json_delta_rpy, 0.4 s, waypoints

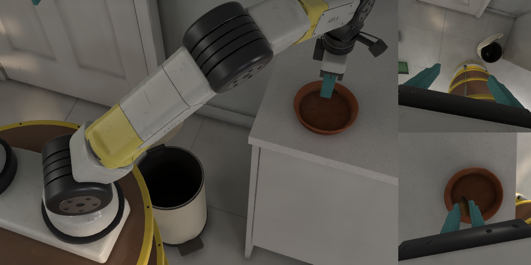R 524 -541 975, 0 0 -100, -100 -7 0, 21. L 468 211 1106, 0 0 -100, 0 -100 0, 110. Camera -260 -567 1936, 50 23 -84, 35 -94 -5

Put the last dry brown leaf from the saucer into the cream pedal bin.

{"right": {"position": {"x": -0.1, "y": 5.5, "z": 11.7}, "rotation": {"roll": 0.1, "pitch": 0.1, "yaw": 0.0}, "grip": 0.18}, "left": {"position": {"x": 0.2, "y": -0.2, "z": 0.0}, "rotation": {"roll": -0.1, "pitch": -0.1, "yaw": 0.0}}}
